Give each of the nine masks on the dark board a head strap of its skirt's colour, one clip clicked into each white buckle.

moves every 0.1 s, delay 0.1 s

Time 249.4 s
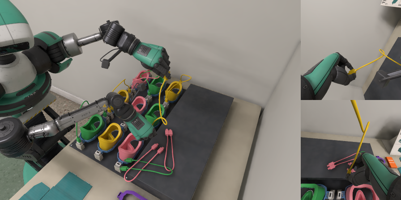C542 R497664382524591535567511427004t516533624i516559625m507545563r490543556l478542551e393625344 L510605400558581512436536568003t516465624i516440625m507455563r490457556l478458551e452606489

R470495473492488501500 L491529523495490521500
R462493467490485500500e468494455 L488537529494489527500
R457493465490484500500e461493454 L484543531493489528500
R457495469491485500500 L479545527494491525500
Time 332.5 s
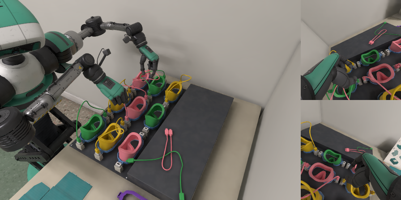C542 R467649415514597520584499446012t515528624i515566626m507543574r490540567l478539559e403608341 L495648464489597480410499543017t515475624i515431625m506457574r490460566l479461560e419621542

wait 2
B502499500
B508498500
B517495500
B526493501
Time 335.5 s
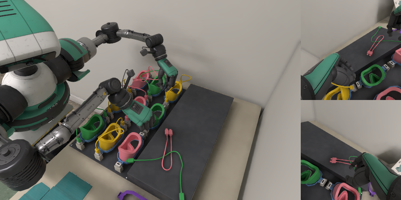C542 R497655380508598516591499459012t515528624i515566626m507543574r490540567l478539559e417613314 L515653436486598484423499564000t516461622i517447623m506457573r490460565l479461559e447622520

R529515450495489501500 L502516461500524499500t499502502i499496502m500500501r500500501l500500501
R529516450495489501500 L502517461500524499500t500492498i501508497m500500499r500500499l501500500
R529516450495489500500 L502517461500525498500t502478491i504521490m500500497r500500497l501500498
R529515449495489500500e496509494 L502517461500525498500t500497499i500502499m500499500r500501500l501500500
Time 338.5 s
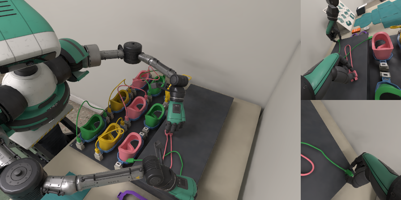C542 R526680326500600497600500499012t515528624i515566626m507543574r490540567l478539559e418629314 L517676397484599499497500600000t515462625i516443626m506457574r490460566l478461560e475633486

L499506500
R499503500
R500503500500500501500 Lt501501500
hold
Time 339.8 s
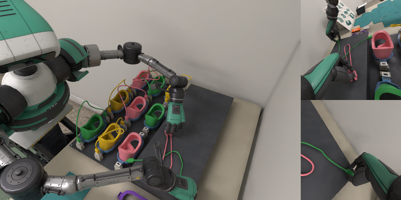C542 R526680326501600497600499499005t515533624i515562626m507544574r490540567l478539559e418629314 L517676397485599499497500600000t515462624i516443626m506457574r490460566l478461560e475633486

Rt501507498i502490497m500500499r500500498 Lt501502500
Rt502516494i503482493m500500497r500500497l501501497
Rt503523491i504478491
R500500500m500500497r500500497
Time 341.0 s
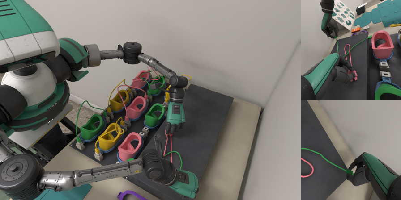C542 R526671326500600497600500499002t515534624i516559625m507544566r490541558l478541553e418624314 L517676397485599499497500600000t515463624i516443626m506457574r490460566l478461560e475633486

R501500500
hold
Rm500501499r500501499
hold
hold
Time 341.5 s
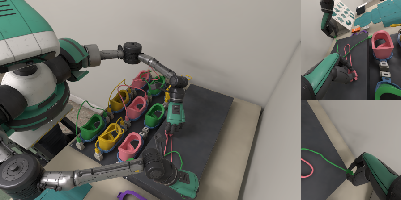C542 R526671326500600497600500499003t515534624i516559625m507545563r490542556l478542551e418624314 L517676397485599499497500600000t515463624i516443626m506457574r490460566l478461560e475633486

hold
R501501500
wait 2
R500500500
hold
R500499499
R499494499500500499500
R498486498500500497500
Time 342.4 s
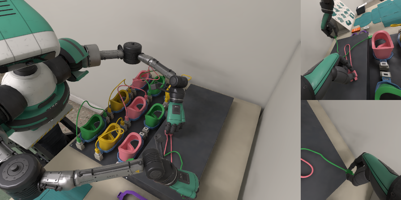C542 R526671326500600497600500499003t515534624i516559625m507545563r490542556l478542551e418624314 L517676397485599499497500600000t515463624i516443626m506457574r490460566l478461560e475633486

R496474498500500495500
R495463497500500494500
R494456496500500493500e487482486
R493455496500500493500 Lt500502501
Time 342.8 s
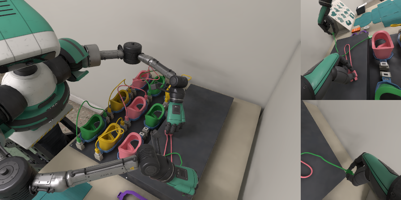C542 R525659325507600497600493499003t515534624i516559625m507545563r490542556l478542551e413619309 L517676397485599499497500600000t515463624i516443626m506457574r490460566l478461560e475633486

R493454496500499493500
R493455496500499493500
R493455495500500493500
R493455495500500493500
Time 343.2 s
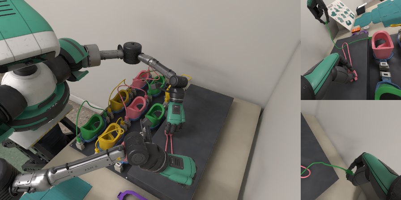C542 R522641324517598497598483500003t515534624i516559625m507545563r490542556l478542551e408614304 L517676397485599499497500600000t515463625i516443626m506457574r490460566l478461560e475633486

R494454496500500493500e488483494
R494455496500500493500 Lt501503501
R493455496500500492500
R493455496500500492500
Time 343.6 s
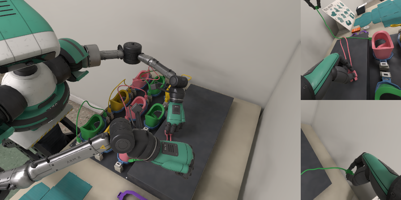C542 R519623322527596497596473499003t515534624i516559625m507545563r490542556l478542551e404608302 L517676397485599499497500600000t515463625i516443626m506457574r490460566l478461560e475633486

R493455496500500492500
R494455496500500493500t504521492r500501499
R494455496500499493500e494485500
R494455496500499493500
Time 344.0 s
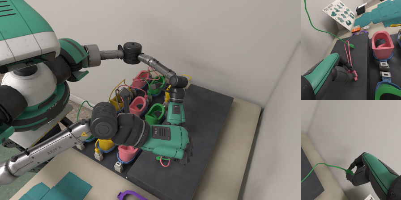C542 R517605321537593497593463500003t516534624i516559625m507545563r490543556l478542551e401603301 L517676397485599499497500600000t515463625i516443626m506457574r490460566l478461560e475633486

R493455495500500492500 Lt500503500
R493456496499500492500
R494455496500500492500
R494455496500500492500
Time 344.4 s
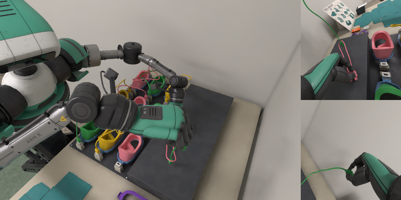C542 R514587319547588497588453501003t516534624i516559625m507545563r490543556l478542551e399598302 L517676397485599499497500600000t515463624i516443626m506457574r490460566l478461560e475633486

R494455496500500493500e498485506
R493455496500500493500e496485506
R493455496500500492500e499483507
R494455495500500492500e499486508 Lt501502501
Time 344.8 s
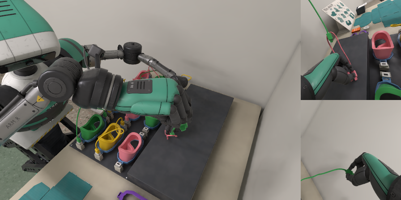C542 R512569318556583497583444500003t516534624i516559625m507545563r490543556l478542551e398592305 L517677397485599499497500600000t515463624i516443626m506457574r490460566l478461560e475633486

R494456496499500492500e500485509
R494456497500500492500
R494457496500500492500
R495460496500500493500 Lt500502501
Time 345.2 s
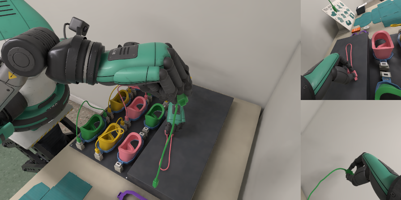C542 R509550316564576497577436501003t516534624i516559625m507545563r490543556l478542551e399586309 L517676397485599499497500600000t515463624i516443626m506457574r490460566l478461560e475633486

R496469497500500495500
R498479498500500496500
R499490499
hold
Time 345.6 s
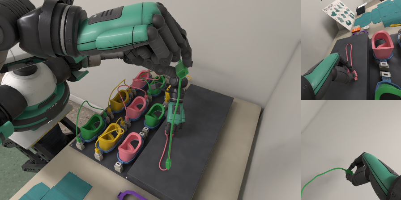C542 R508539315569572497572431501003t516534624i516559625m507545563r490543556l478542551e400583312 L517676397485599499497500600000t515463624i516443626m506457574r490460566l478461560e475633486

hold
R501500499
hold
R501500500
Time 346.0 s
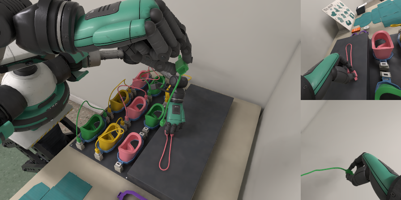C542 R508538315570572497572430501003t516534624i516559625m507545563r490543556l478542551e400583312 L517676397485599499497500600000t515463625i516443626m506457574r490460566l478461560e475633486

R501502501500501500500t503519493i503482493 L500503501t500506501i499497500
R501507503500503501500t503516494i502485494 L501497502t500512500i499491499
R502515506500507503500t502514495i501486495 L501488503t500518500i499488500
R504527513501512505500t503513496i501487496 L503472505
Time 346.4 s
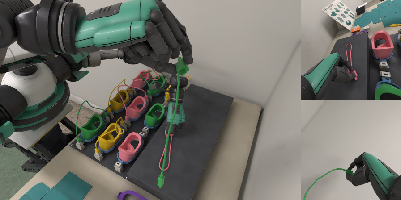C542 R508540315569572495572431499003t516534624i516560625m507545563r490543556l478542551e399584311 L517676397484599500497500600007t515469625i516439625m506456574r490460566l478461560e475632487

R504536519502517507500t502512496i502488496e494499496 L504460506t500505499
R505544521503520508500i502489496e497497500 L505454507500499500500t500498500i500498500
R506546522503522508500t501511496 L506457504500497500500
R508548522503522508500t501511497 L510464494500490501500e503484494
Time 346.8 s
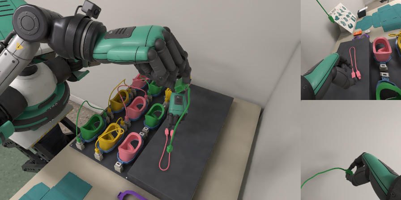C542 R510555322560578482575437480003t517534624i516560625m507545563r490543556l478542551e398583310 L519661400484599499496500600018t515477624i515431626m506456574r490460566l478461560e475627487

R508547522504522508500i501489497 L514473482500482502500
R508547520505522507500 L518482471500473503500
R507543518504520506500i501490497 L521488463500468503500
R505534515503516505500 L522490459499465503500
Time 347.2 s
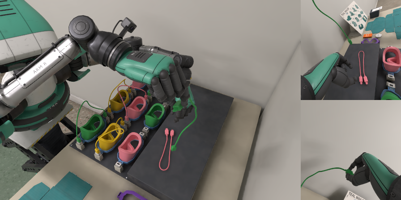C542 R512574329545584470570446454003t516534624i515560626m507545563r490543556l478542551e405583317 L525650392482598494469500595017t515476625i515431626m506456574r490460566l478461560e478622480

R503523510503511504500t501510497 L522490458498464503500
R501515504e505500507 L521491459497464502500e506486473
R499511500500502501500 L519493461497466501500
R498512498 L516498466497472500500
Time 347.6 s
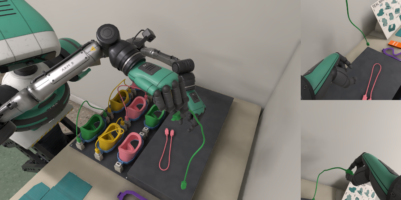C542 R513583333538587467565450443003t516534624i515560626m507545563r490543556l478542551e409584321 L533647375482597483429499570017t515476625i515431626m506456574r490460566l478461560e480617469

R498515498499501500500 L511505472498479500500
R499518498 L504518481499488500500
R499518498 L499527487499495500500
R499515498499500500500 L496533490
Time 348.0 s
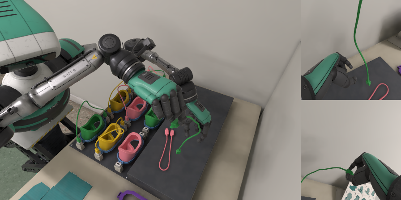C542 R513590332538586466565449443003t516534624i515560626m507545563r490543556l478542551e408586318 L537650365486596477413500550017t515476625i515431626m506456574r490460566l478461560e481618462

R499511499499501501500 L495533491
R500506500 L495533491e500510497
L495530492
L496522493499500499500
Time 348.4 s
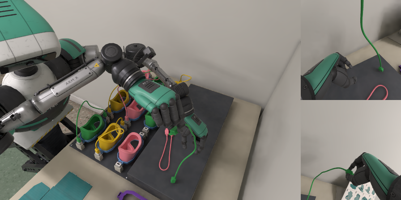C542 R513594331537586465565449443003t516534624i515560626m507545563r490543556l478542551e408587317 L536664361486596476413500550017t515476625i515431626m506456574r490460566l478461560e481623460

L497515496
hold
hold
L500499500
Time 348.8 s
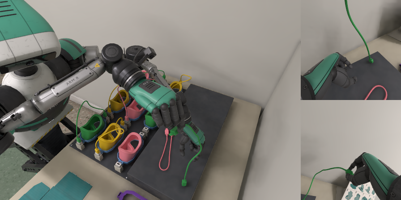C542 R513594331537586465565449443003t516534624i515560626m507545563r490543556l478542551e408587317 L535669360487596475413501550017t515476625i515431626m506456574r490460566l478461560e481624460

R499500500t500510497
hold
hold
hold
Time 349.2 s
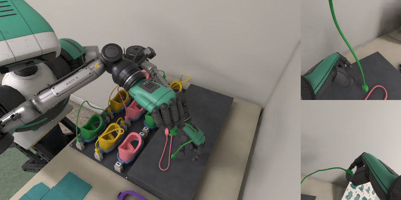C542 R513594331537586465565449443003t515534624i515560626m507545563r490543556l478542551e408587317 L535669360487596475413501550017t515476625i515431626m506456574r490460566l478461560e481624460

hold
hold
hold
hold
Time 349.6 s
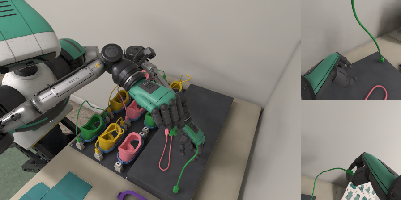C542 R513594331537586465565449443003t515534624i515560626m507545563r490543556l478542551e408587317 L535669360487596475413501550017t515476625i515431626m506456574r490460566l478461560e481624460

hold
hold
hold
hold
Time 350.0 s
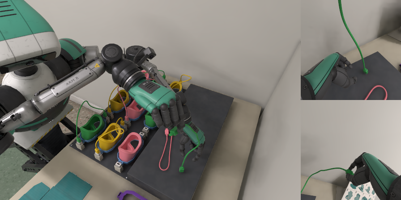C542 R513594331537586465565449443003t515534624i515560626m507545563r490543556l478542551e408587317 L535669360487596475413501550017t515476625i515431626m506456574r490460566l478461560e481624460

hold
hold
hold
hold
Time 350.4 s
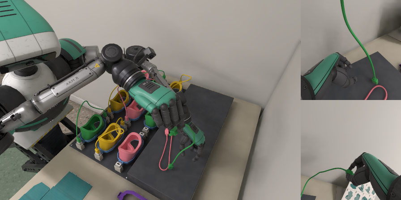C542 R513594331537586465565449443003t515534624i515560626m507545563r490543556l478542551e408587317 L535669360487596475413501550017t515476625i515431626m506456574r490460566l478461560e481624460

hold
hold
hold
hold
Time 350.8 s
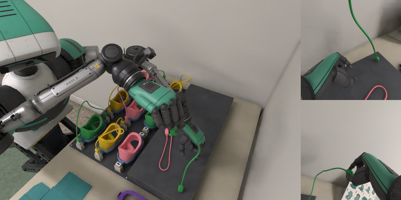C542 R513594331537586465565449443003t515534624i515560626m507545563r490543556l478542551e408587317 L535669360487596475413501550017t515476625i515431626m506456574r490460566l478461560e481624460

hold
hold
hold
hold
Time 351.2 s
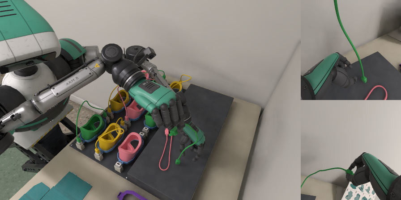C542 R513594331537586465565449443003t515534624i515560626m507545563r490543556l478542551e408587317 L535669360487596475413501550017t515476625i515431626m506456574r490460566l478461560e481624460

hold
hold
hold
hold
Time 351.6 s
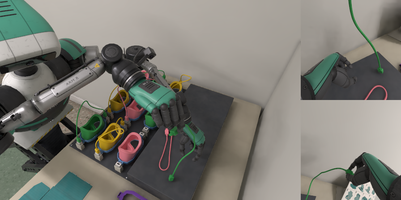C542 R513594331537586465565449443003t515534624i515560626m507545563r490543556l478542551e408587317 L535669360487596475413501550017t515476625i515431626m506456574r490460566l478461560e481624460

hold
hold
hold
hold
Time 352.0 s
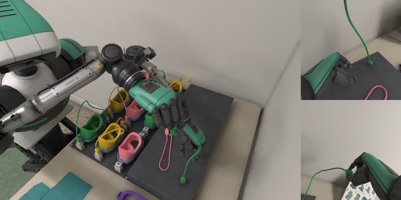C542 R513594331537586465565449443003t515534624i515560626m507545563r490543556l478542551e408587317 L535669360487596475413501550017t515476625i515431626m506456574r490460566l478461560e481624460

hold
hold
hold
hold
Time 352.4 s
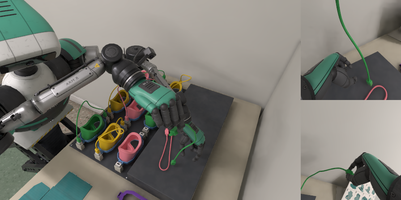C542 R513594331537586465565449443003t515534624i515560626m507545563r490543556l478542551e408587317 L535669360487596475413501550017t515476625i515431626m506456574r490460566l478461560e481624460

hold
hold
hold
hold
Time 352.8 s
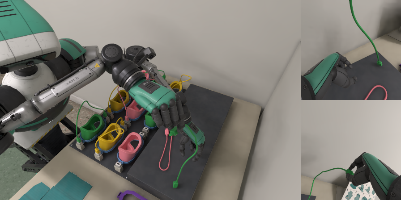C542 R513594331537586465565449443003t515534624i515560626m507545563r490543556l478542551e408587317 L535669360487596475413501550017t515476625i515431626m506456574r490460566l478461560e481624460

hold
hold
hold
hold
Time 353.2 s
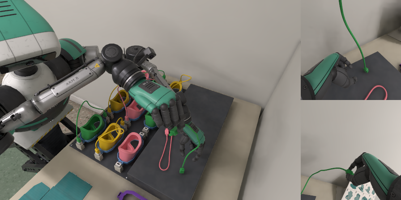C542 R513594331537586465565449443003t515534624i515560626m507545563r490543556l478542551e408587317 L535669360487596475413501550017t515476625i515431626m506456574r490460566l478461560e481624460

hold
hold
hold
hold
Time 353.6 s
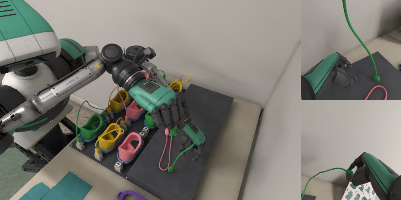C542 R513594331537586465565449443003t515534624i515560626m507545563r490543556l478542551e408587317 L535669360487596475413501550017t515476625i515431626m506456574r490460566l478461560e481624460

hold
hold
hold
hold
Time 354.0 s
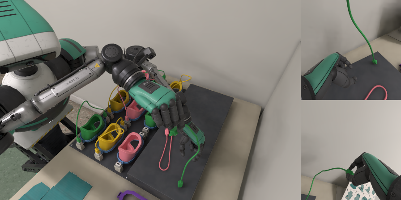C542 R513594331537586465565449443003t515534624i515560626m507545563r490543556l478542551e408587317 L535669360487596475413501550017t515476625i515431626m506456574r490460566l478461560e481624460

hold
hold
hold
hold
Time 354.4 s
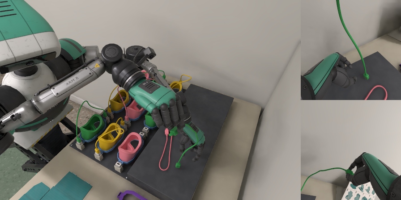C542 R513594331537586465565449443003t515534624i515560626m507545563r490543556l478542551e408587317 L535669360487596475413501550017t515476625i515431626m506456574r490460566l478461560e481624460

hold
hold
hold
hold
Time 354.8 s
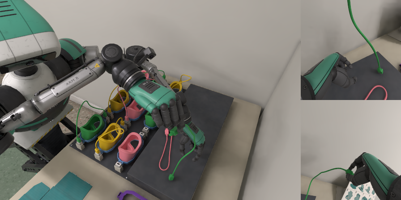C542 R513594331537586465565449443003t515534624i515560626m507545563r490543556l478542551e408587317 L535669360487596475413501550017t515476625i515431626m506456574r490460566l478461560e481624460

hold
hold
hold
hold
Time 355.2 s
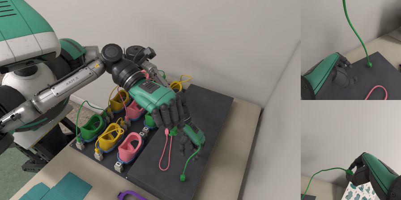C542 R513594331537586465565449443003t515534624i515560626m507545563r490543556l478542551e408587317 L535669360487596475413501550017t515476625i515431626m506456574r490460566l478461560e481624460

hold
hold
hold
hold
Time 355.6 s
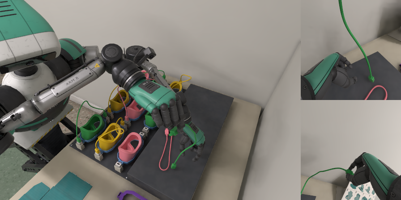C542 R513594331537586465565449443003t515534624i515560626m507545563r490543556l478542551e408587317 L535669360487596475413501550017t515476625i515431626m506456574r490460566l478461560e481624460

hold
hold
hold
L499500499
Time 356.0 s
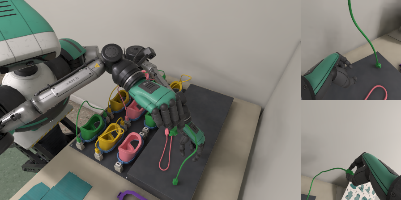C542 R513594331537586465565449443003t515534624i515560626m507545563r490543556l478542551e408587317 L535669360487596475413501550017t515476625i515431626m506456574r490460566l478461560e481624460

Rt500510497 L495501496498495502500
L490502491495489505500
L483503485491480507500
L478503480488474509500
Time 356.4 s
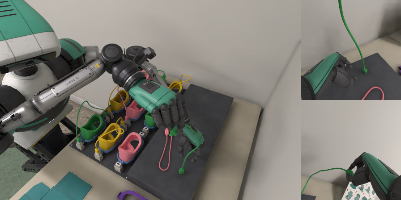C542 R513594331537586465565449443003t514534624i515560626m507545563r490543556l478542551e408587317 L533669357486594470409499541017t515476625i515431626m506456574r490460566l478461560e481625460

L474504477486471508500e500504493
L475505476485472507500e500505489
L480506475488479505500
L488507474491486503500
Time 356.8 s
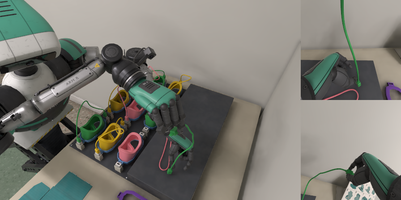C542 R513594331537586465565449443003t514534624i515560626m507545563r490543556l478542551e408587317 L523671347492585448400494505017t515476625i515431626m506456574r490460566l478461560e481627456

L495506476496493501500
L499504480
L501502486
L501501491
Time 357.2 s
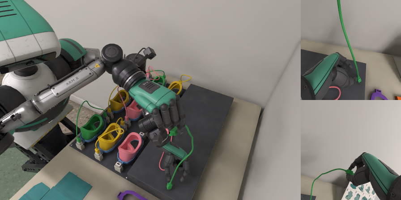C542 R513594331537586465565449443003t514534624i515560626m507545563r490543556l478542551e408587317 L522673338495582443400492497017t515476625i515431626m506456574r490460566l478461560e480630448

L500500496
hold
L500500500
L500500500
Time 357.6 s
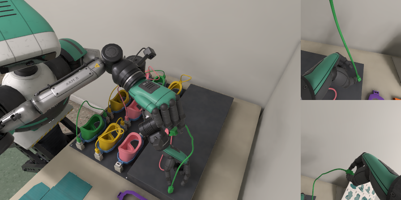C542 R513594331537586465565449443003t514534624i515560626m507545563r490543556l478542551e408587317 L522673336495582443400492497017t515476625i515431626m506456574r490460566l478461560e480630446

hold
hold
L499500499499500501500
L497501498
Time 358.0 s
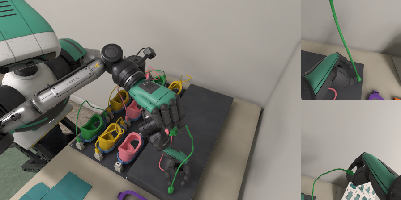C542 R513594331537586465565449443003t514534624i515560626m507545563r490543556l478542551e408587317 L522673336495582443400492497017t515476625i515431626m506456574r490460566l478461560e480630446

L495502496499501502500
L494503495499502503500
Rt503510497 L493503494498503504500
L493504494498503504500
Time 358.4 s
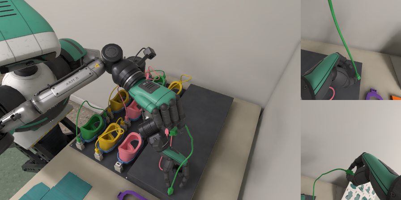C542 R513594331537586465565449443003t514534624i515560626m507545563r490543556l478542551e408587317 L520674334491581442401488499017t515476625i515431626m506456574r490460566l478461560e480631446

L493503494498502504500
L495502496499501503500
L496501497
hold
